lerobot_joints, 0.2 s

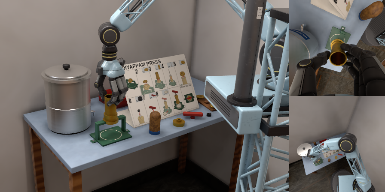R joints -29 48 39 104 -42 44 -133, 413 558 184, 0 -1 -100, -72 -70 0, 43, tips 0 -30 176, 30 19 175, 0 36 179, -30 20 176. Torso joints 562. Camera -955 686 768, 90 -18 -38, -19 -98 3
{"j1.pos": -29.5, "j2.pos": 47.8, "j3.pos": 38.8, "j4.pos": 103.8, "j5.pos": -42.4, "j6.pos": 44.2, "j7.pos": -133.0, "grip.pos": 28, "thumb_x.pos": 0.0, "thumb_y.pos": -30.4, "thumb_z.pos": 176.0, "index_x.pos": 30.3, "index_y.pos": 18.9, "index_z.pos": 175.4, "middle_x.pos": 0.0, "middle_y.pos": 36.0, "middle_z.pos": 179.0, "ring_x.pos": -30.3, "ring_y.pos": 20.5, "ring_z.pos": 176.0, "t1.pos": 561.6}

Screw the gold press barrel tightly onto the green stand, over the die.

{"j1.pos": -32.0, "j2.pos": 46.3, "j3.pos": 34.9, "j4.pos": 103.8, "j5.pos": -38.2, "j6.pos": 42.6, "j7.pos": -117.7, "grip.pos": 18, "thumb_x.pos": 0.0, "thumb_y.pos": -17.3, "thumb_z.pos": 171.9, "index_x.pos": 30.3, "index_y.pos": 19.9, "index_z.pos": 176.4, "middle_x.pos": 0.0, "middle_y.pos": 14.0, "middle_z.pos": 174.0, "ring_x.pos": -30.3, "ring_y.pos": 19.3, "ring_z.pos": 175.2, "t1.pos": 561.7}
